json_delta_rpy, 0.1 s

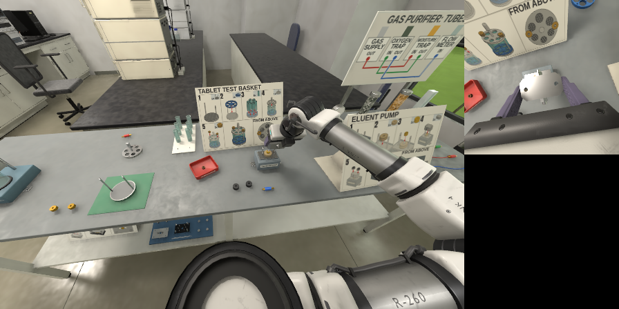R 715 -159 152, 48 7 -88, 14 -99 0, 74. Base. Camera 251 2 557, 70 2 -72, 3 -100 0

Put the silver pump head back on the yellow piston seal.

{"arm": {"position": {"x": 3.2, "y": 2.6, "z": -6.8}, "rotation": {"roll": 0.0, "pitch": 0.0, "yaw": 0.1}, "grip": 0.58}}
